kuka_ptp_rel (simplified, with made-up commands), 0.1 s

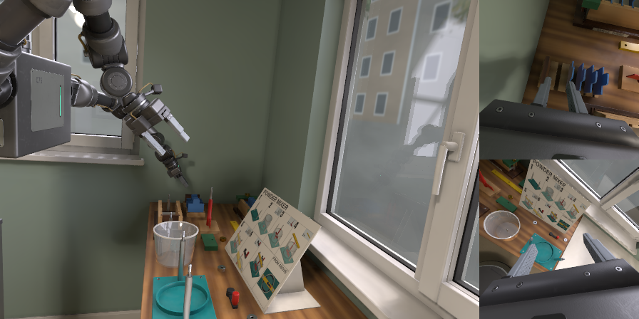R joints 132 24 -122 140 -59 -29 -37, 511 -157 463, 69 17 -70, 65 -58 50, 90. L joints 77 71 -122 76 -11 -8 -77, 545 662 142, 59 14 -80, 12 -99 -8, 31. Torso joints 875. Base. Camera 564 -1027 580, 15 97 -16, 99 -14 10

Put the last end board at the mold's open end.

R: PTP_REL {A1 0.04, A2 0.02, A3 -0.01, A4 0.10, A5 -0.02, A6 -0.04, A7 0.08}
L: PTP_REL {A1 -2.17, A2 -1.57, A3 0.12, A4 -4.24, A5 1.62, A6 2.62, A7 0.40}
